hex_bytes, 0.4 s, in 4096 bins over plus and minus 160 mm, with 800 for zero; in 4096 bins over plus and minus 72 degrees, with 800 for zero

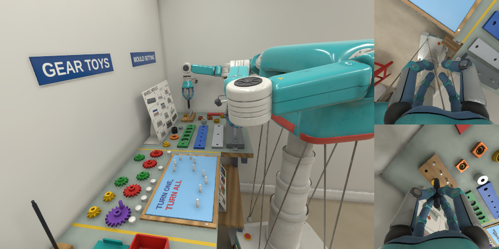R -12 319 1310, 0 100 0, -7 0 -100, 9, tips 0 -11 123, 12 0 123, 0 11 123, -11 0 123. L 185 288 677, 0 100 -1, -90 1 44, 23, tips 0 22 121, 15 0 120, 0 -15 120, -15 0 120. Base. Camera 477, -3 37 93, 100 7 0

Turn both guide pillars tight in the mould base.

A51BD58027F580A497FFD8008008008008008008008008008008008004AA99A8487FC7F1787BD280085A8348A8800847800758847758800847800800800
